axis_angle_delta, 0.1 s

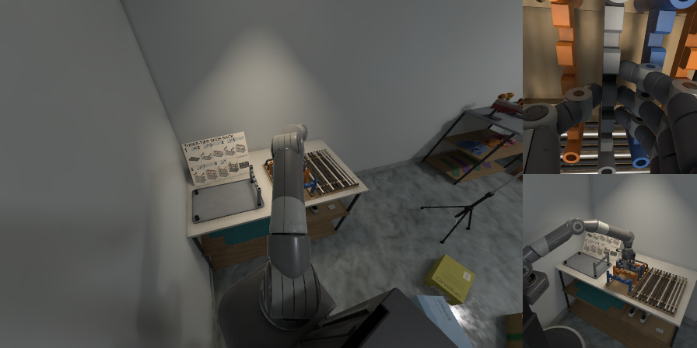R 610 -496 140, 6 -1 -100, 97 -25 6, 12, tips 0 -19 176, 30 16 179, 0 16 178, -30 16 178. Base. Head -32 45. Camera 9 113 926, 60 -38 -71, -53 -84 0

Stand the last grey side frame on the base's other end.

position: 0.0 0.1 2.9; rotation: -0.63 -0.78 -0.06 0.1; gripper: 0.0; thumb: 0.0 1.5 -0.7; index: 0.0 -0.8 -0.3; middle: 0.0 -0.7 -0.3; ring: 0.0 -0.7 -0.3
